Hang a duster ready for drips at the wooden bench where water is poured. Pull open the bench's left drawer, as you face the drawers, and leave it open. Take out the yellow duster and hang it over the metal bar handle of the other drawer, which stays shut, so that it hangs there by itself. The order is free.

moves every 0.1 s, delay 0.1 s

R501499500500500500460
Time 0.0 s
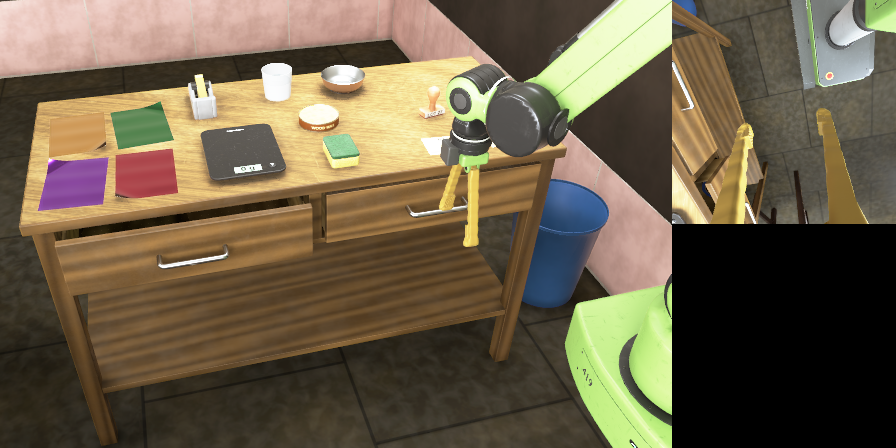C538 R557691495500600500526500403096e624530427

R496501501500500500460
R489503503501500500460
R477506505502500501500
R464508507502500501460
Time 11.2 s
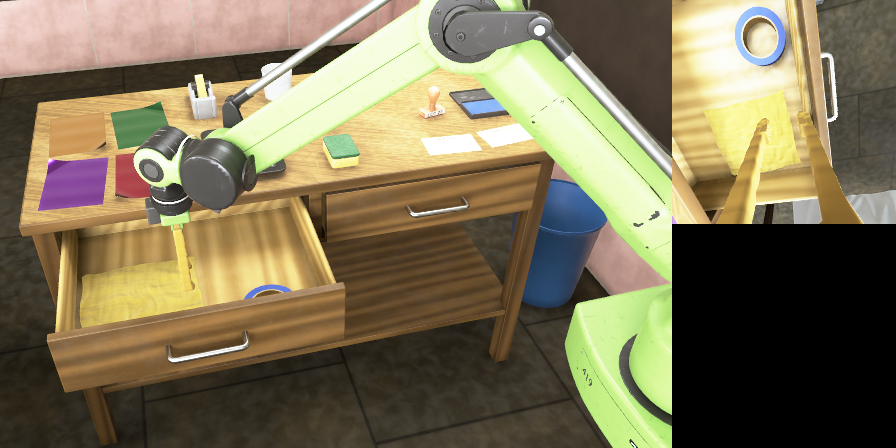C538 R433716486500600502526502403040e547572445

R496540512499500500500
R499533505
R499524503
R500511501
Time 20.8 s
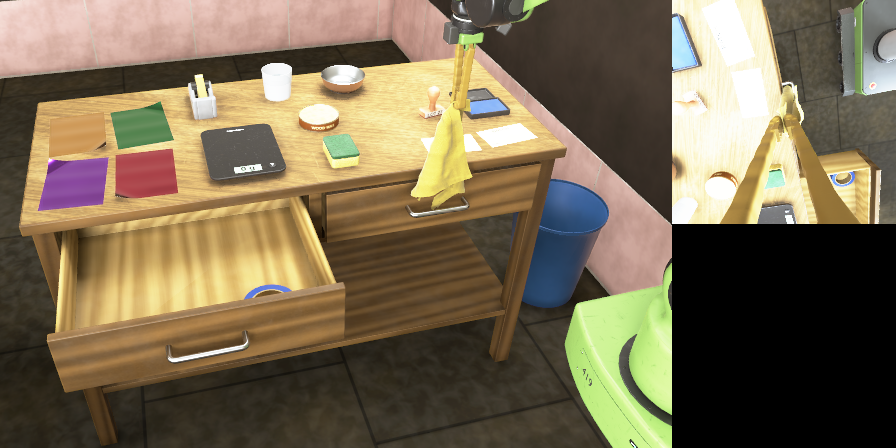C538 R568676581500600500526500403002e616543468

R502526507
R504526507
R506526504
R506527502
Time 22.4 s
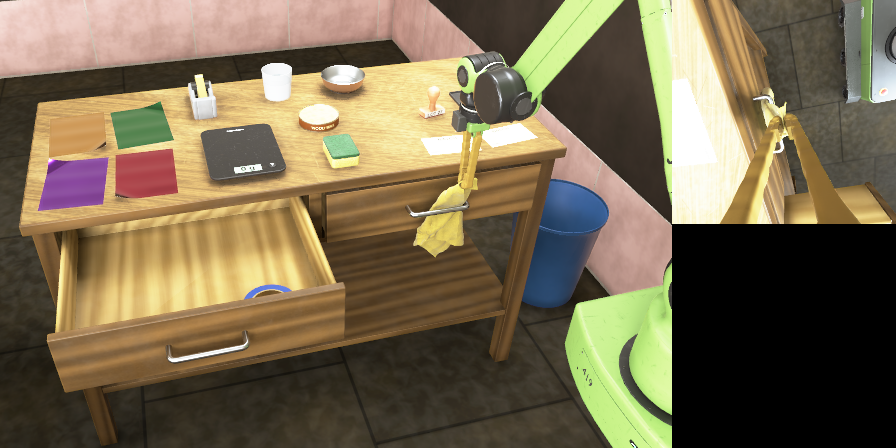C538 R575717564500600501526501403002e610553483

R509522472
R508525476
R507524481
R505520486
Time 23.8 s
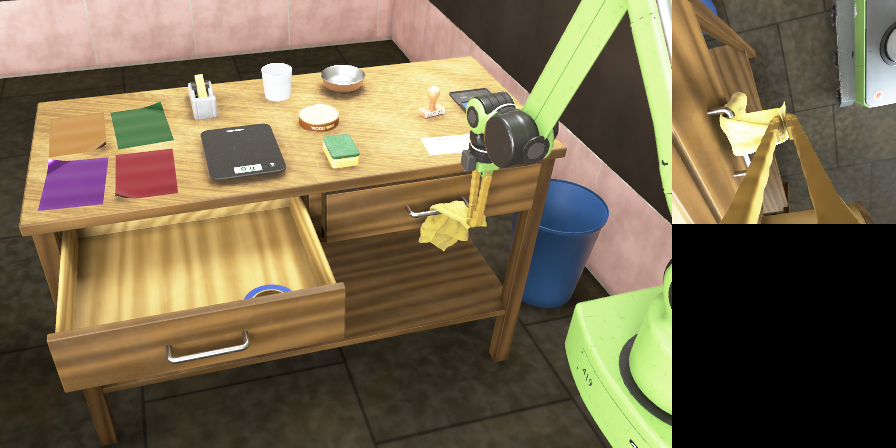C538 R579730551500600500526500403002e608556487

hold
hold
hold
hold
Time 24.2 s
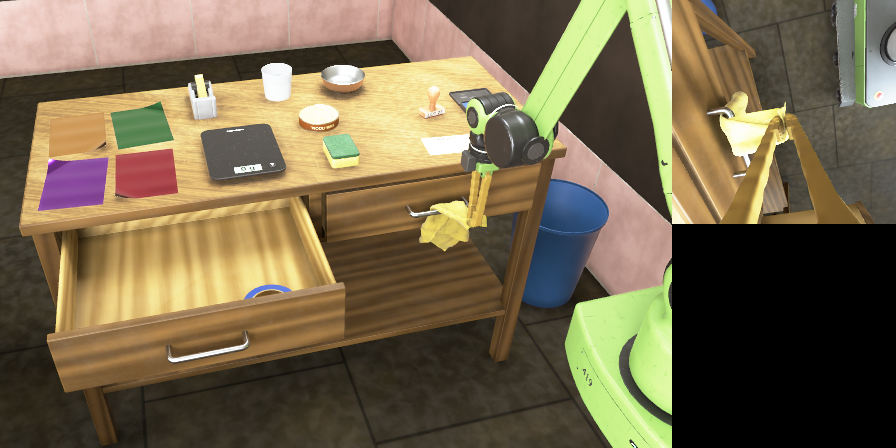C538 R579731551500600500526500403002e608556487

hold
hold
hold
hold
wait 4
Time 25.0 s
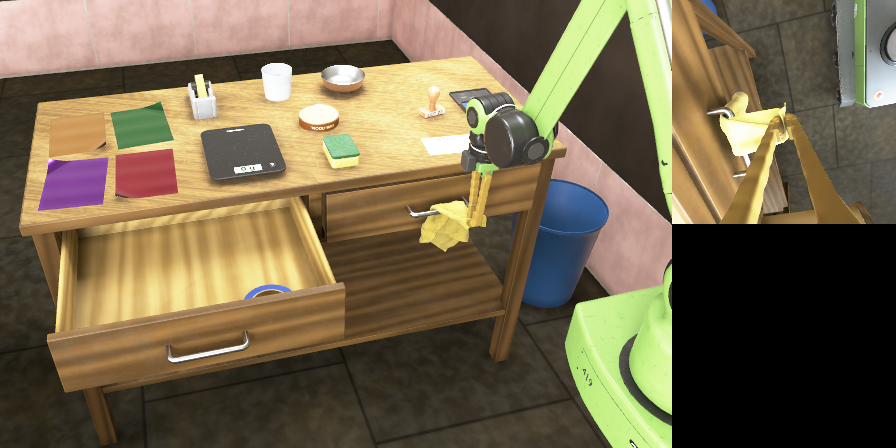C538 R579731551500600500526500403002e608556487

hold
hold
hold
hold
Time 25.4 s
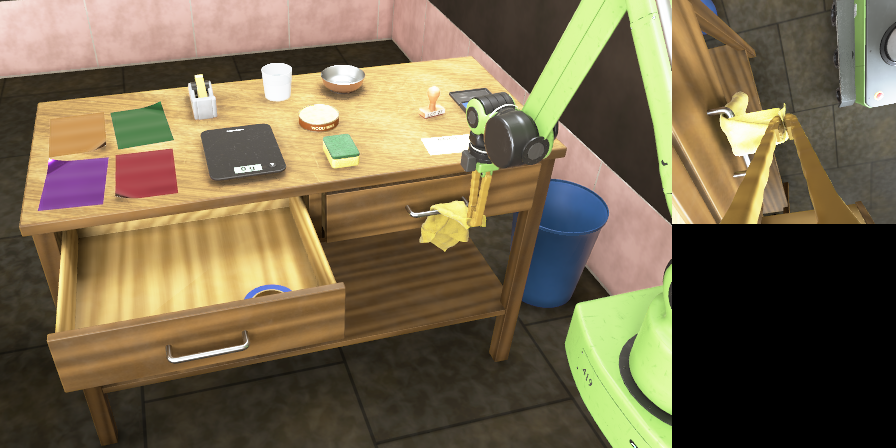C538 R579731551500600500526500403002e608556487

hold
hold
hold
hold
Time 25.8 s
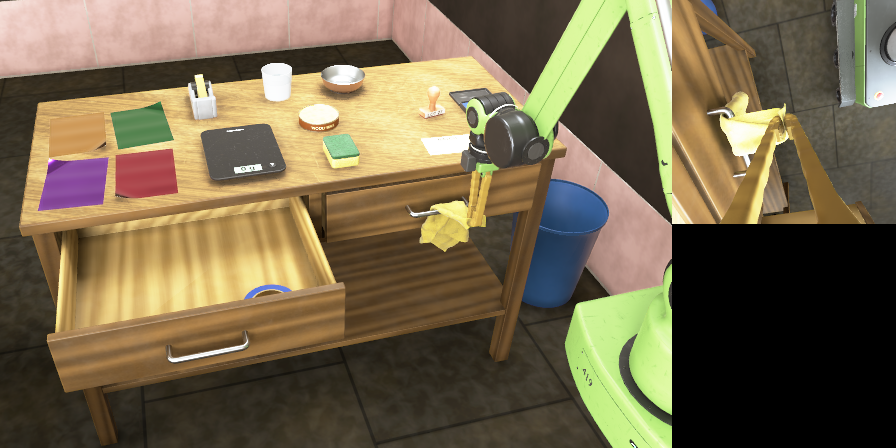C538 R579731551500600500526500403002e608556487

hold
hold
hold
hold
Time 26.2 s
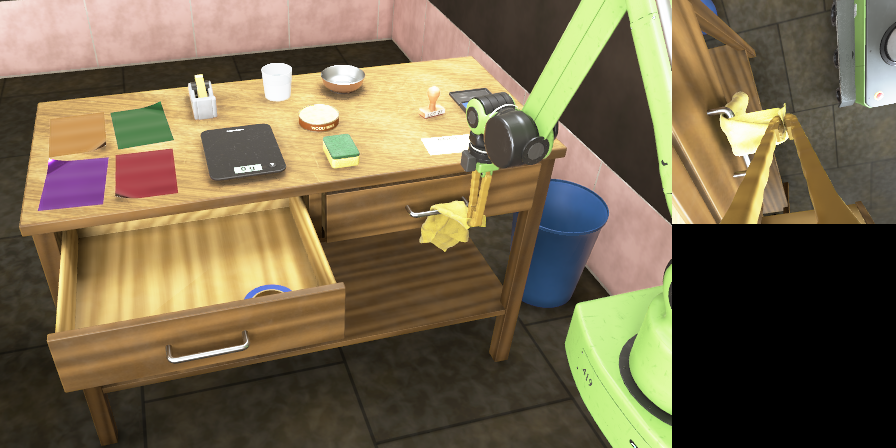C538 R579731551500600500526500403002e608556487

hold
hold
hold
hold
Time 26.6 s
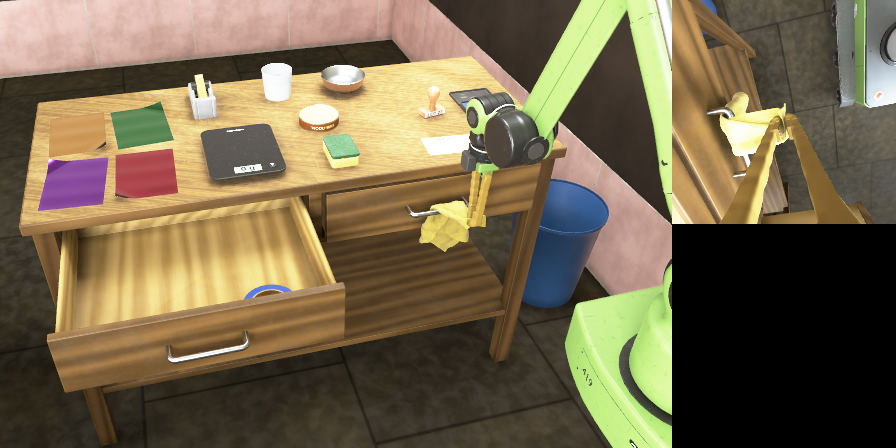C538 R579731551500600500526500403002e608556487

hold
hold
hold
hold
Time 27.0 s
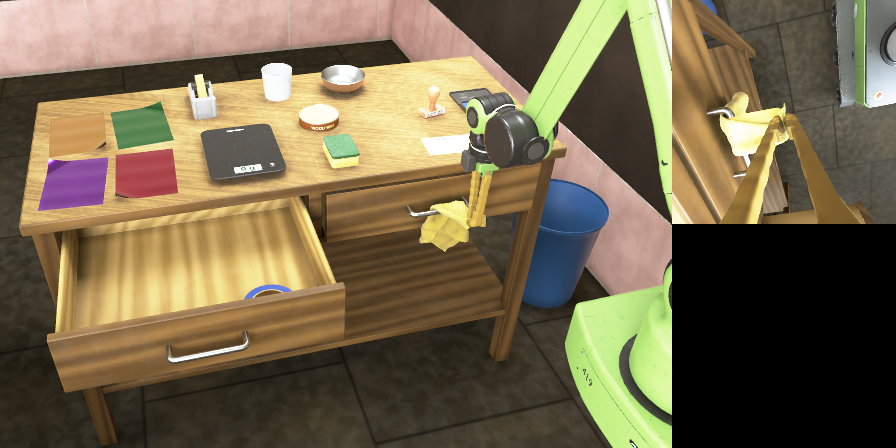C538 R579731551500600500526500403002e608556487

hold
hold
hold
hold
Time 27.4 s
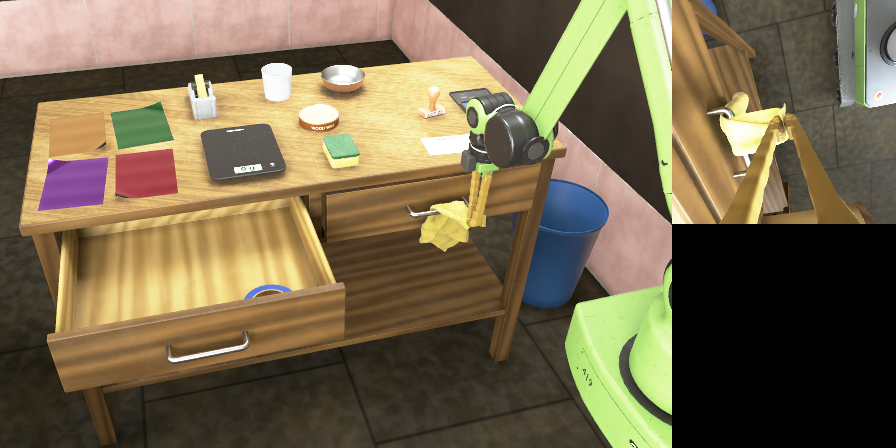C538 R579731551500600500526500403002e608556487

hold
hold
hold
R500509498
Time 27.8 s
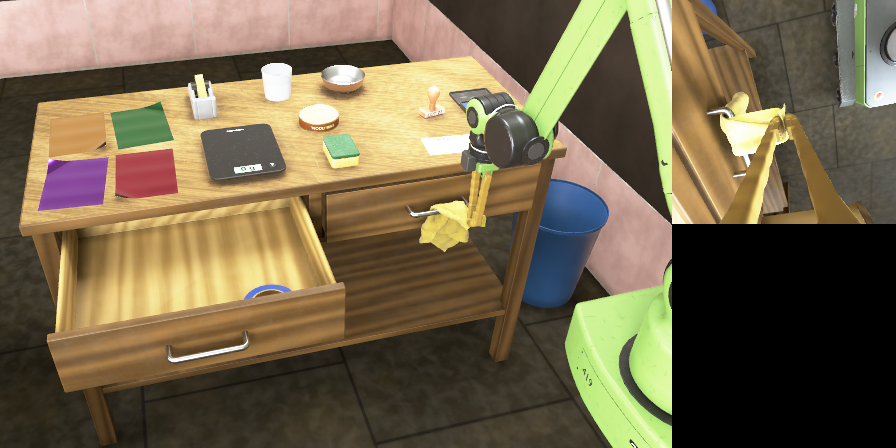C538 R579731551500600500526500403002e608556487

R500519495
R500527494
R499530495
R498533499
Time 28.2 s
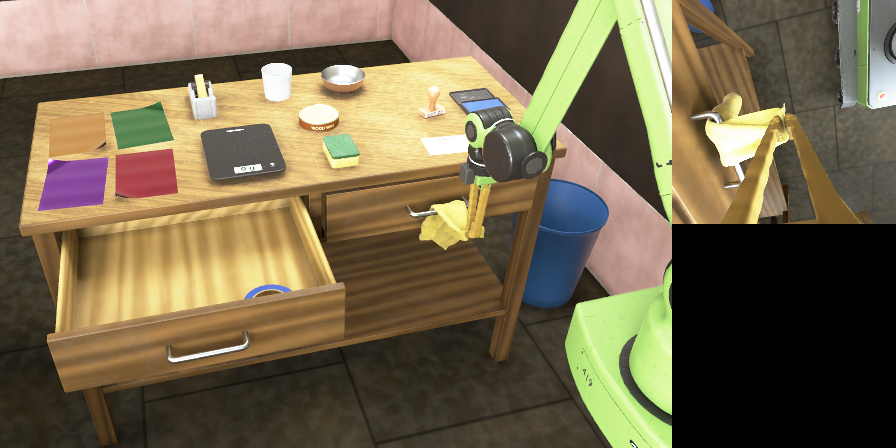C538 R579739548500600501526501403002e606560491

R496533503
R495532508499500501500
R494530512
R495525512
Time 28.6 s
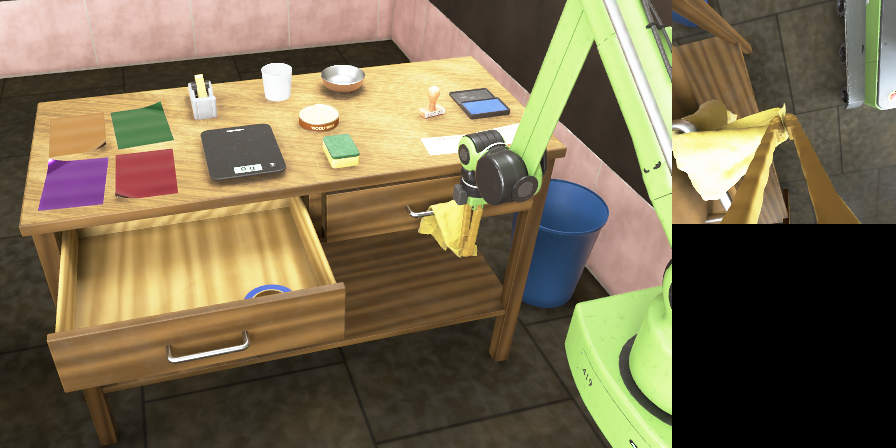C538 R577753551499600500526500403002e601572501

R496519510
R498510506
hold
hold
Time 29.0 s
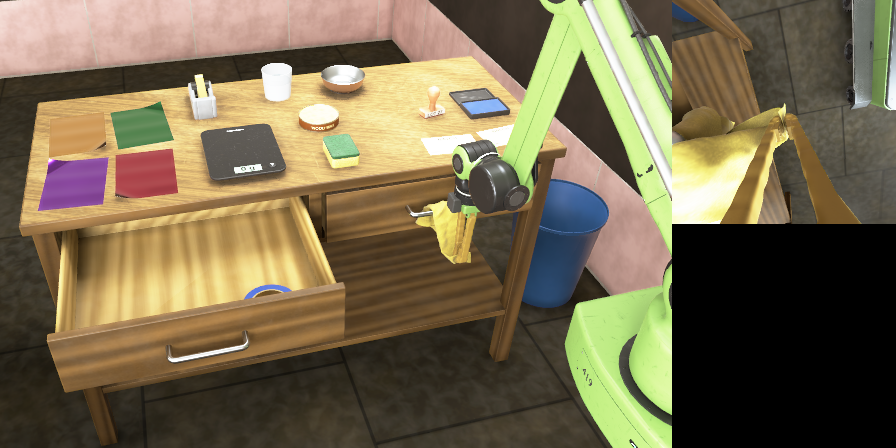C538 R575760554499600500526500403002e598580507

hold
hold
hold
hold
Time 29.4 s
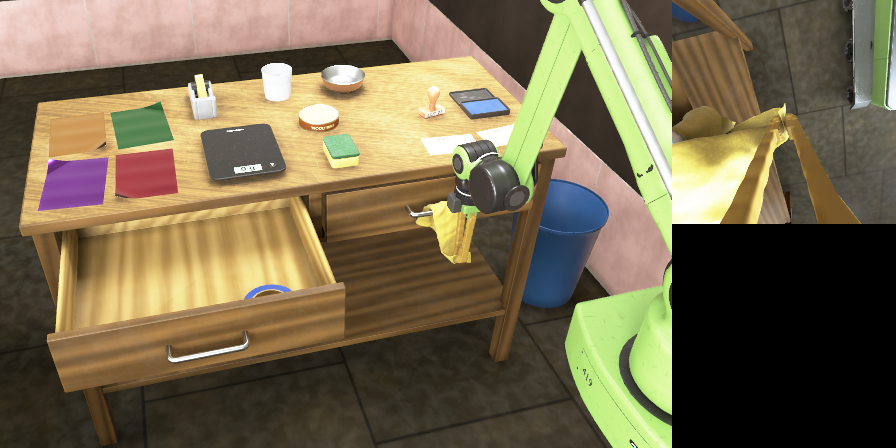C538 R575760554499600500526500403002e598580507

hold
hold
hold
hold
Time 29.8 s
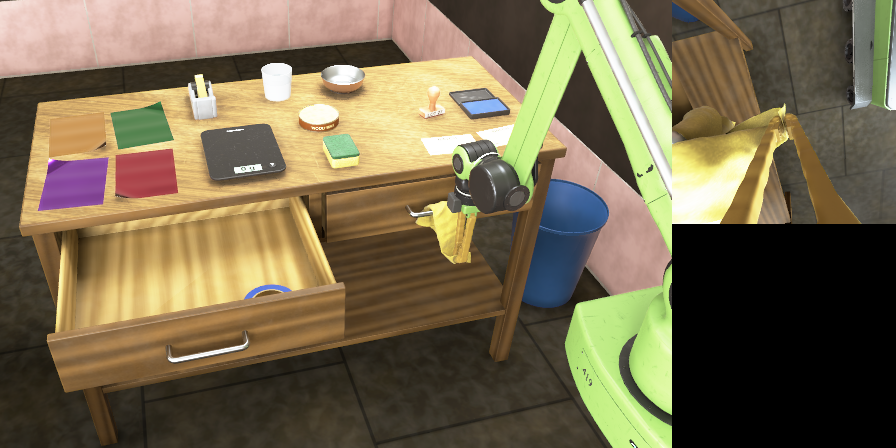C538 R575760554499600500526500403002e598580507

hold
hold
hold
hold
hold
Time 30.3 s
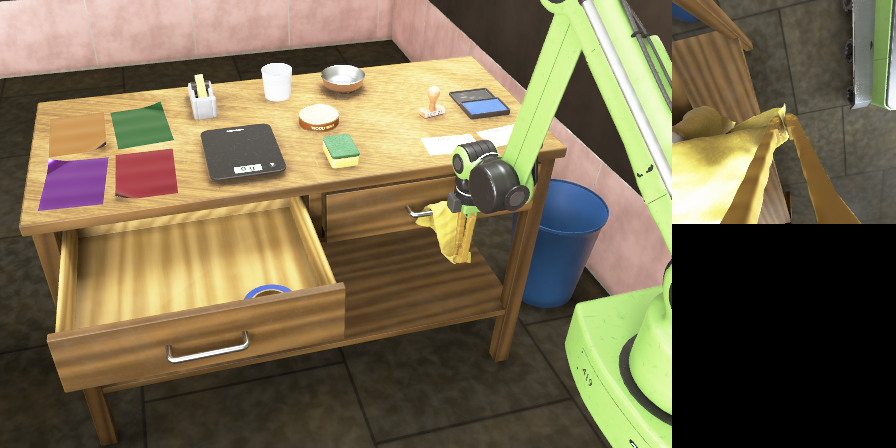C538 R575760554499600500526500403002e598580507

hold
hold
hold
hold
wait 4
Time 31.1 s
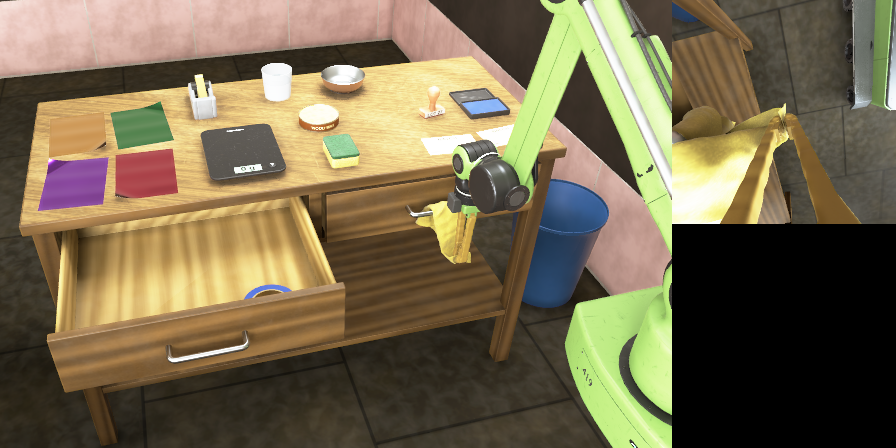C538 R575760554499600500526500403002e598580507

hold
hold
hold
hold
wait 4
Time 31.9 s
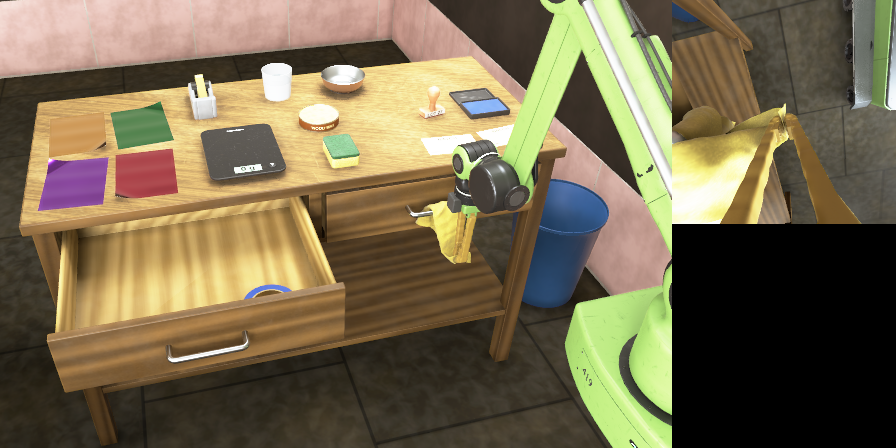C538 R575760554499600500526500403002e598580507

hold
hold
hold
hold
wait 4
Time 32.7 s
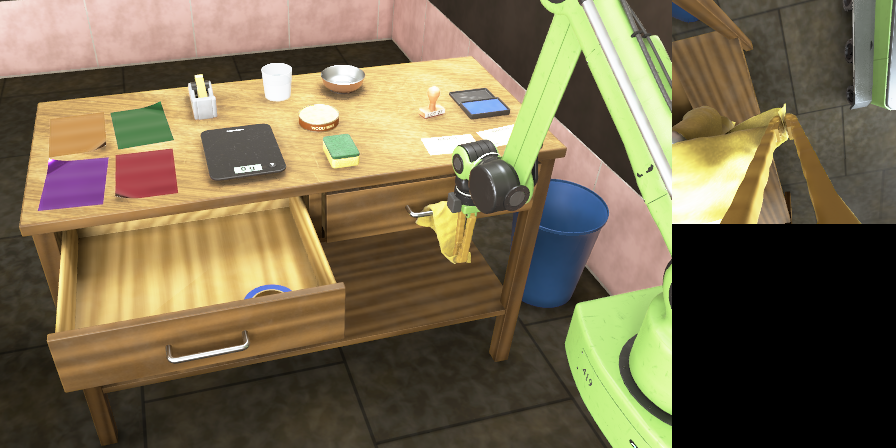C538 R575760554499600500526500403002e598580507

hold
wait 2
R500500500500500500528
hold
hold
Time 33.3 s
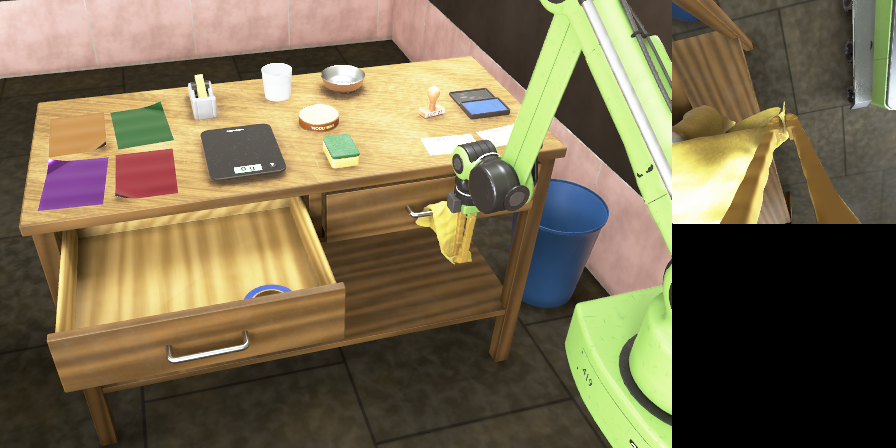C538 R575760554499600500526500403005e598580507

hold
hold
hold
R502497499499500500520
